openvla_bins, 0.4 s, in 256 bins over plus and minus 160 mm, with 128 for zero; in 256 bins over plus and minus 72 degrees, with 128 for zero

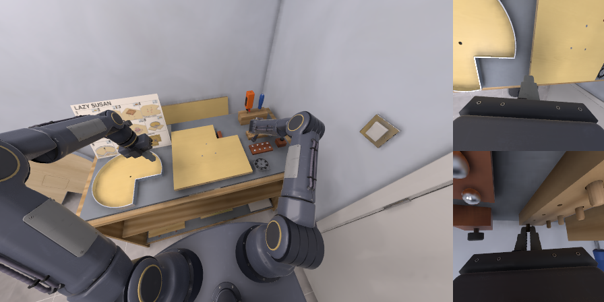R 295 -139 966, 63 -5 77, -64 -61 48, 6. L -325 32 661, 26 54 80, 93 -36 -5, 0. Base. Head -14 52. Camera 740, 0 -61 -79

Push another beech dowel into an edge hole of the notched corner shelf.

114 112 83 122 111 145 0 187 126 166 130 132 125 0 128 128 128 128 128
